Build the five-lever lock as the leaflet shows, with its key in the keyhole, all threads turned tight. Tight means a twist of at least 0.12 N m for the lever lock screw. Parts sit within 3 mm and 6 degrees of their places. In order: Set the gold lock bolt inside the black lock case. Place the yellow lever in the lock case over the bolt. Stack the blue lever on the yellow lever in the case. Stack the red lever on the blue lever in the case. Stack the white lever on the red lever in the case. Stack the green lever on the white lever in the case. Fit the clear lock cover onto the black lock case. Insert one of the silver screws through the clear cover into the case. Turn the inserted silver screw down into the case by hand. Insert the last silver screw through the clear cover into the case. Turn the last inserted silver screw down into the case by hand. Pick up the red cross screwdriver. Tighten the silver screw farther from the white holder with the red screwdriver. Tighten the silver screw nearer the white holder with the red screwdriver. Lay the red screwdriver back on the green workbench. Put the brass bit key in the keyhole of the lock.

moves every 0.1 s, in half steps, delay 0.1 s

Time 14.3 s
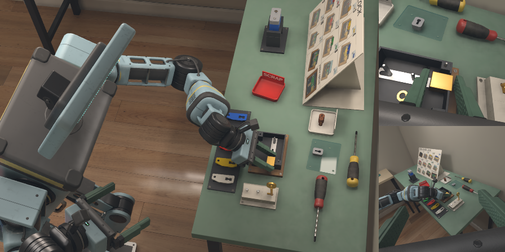C553 R450772410570530565568501427110e390825348 L535868490575564482477499403039e472852571

L498456500
L490444501
L476442502
L448458505
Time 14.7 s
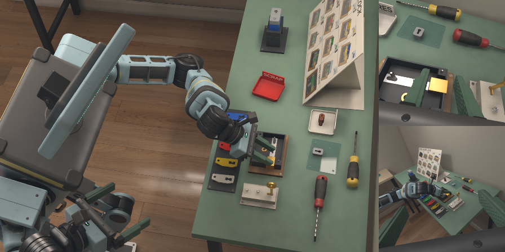C553 R450772410570529565568501427110e390825348 L532857490575564482477499403039e473848570

L410484510e497494516
L389510511502500502504e496490528
L385524512e500472532
L402530510e502472526
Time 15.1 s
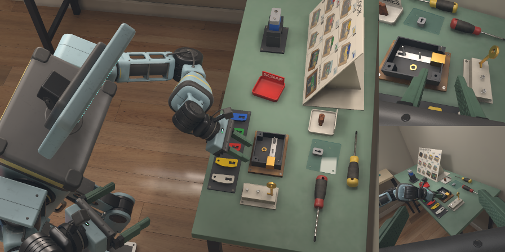C553 R450772410570529565568501427110e390825348 L514856492575564482477500403043e473847574

L436530508500500502500e499486516
L468522504e501492508
hold
hold
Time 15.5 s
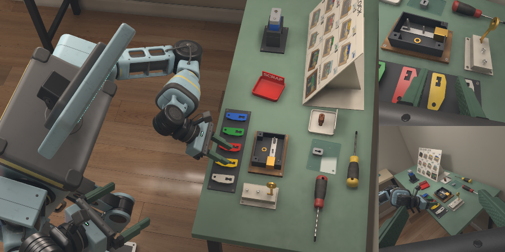C553 R450772410570530565568501427110e390825348 L502861493575564482477500403043e473843578

hold
hold
L500514498
L500528498
L502538500
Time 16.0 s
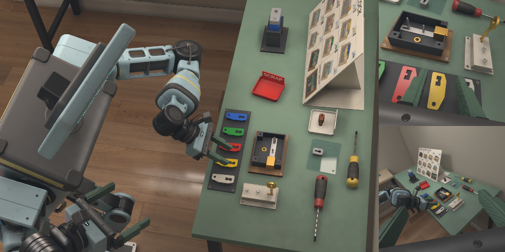C553 R450772410570529565568501427110e390825348 L502862493574564482477499403043e473843578

L502540500
L500530500
L498516500
L500504500
